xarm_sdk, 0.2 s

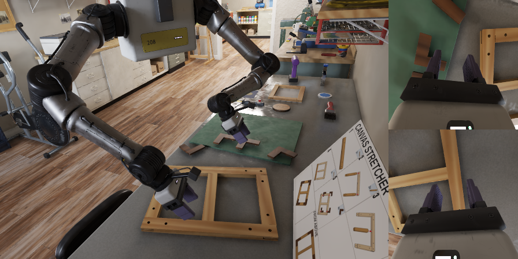R 602 -229 101, 35 43 -83, 77 -64 0, 53. L 410 146 95, 48 35 -81, 61 -80 1, 48. Camera 1041 -434 615, -76 42 -49, 52 85 -8
right.set_servo_cartesian([602.3, -228.8, 100.7, -179.9, -33.7, 50.3])
right.set_gripper_position(480)
left.set_servo_cartesian([410.1, 146.0, 94.8, 179.0, -36.3, 37.8])
left.set_gripper_position(435)

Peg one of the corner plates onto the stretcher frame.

right.set_servo_cartesian([602.2, -228.9, 100.5, -179.9, -33.7, 50.3])
left.set_servo_cartesian([389.5, 196.9, 95.2, 180.0, -38.0, 32.3])
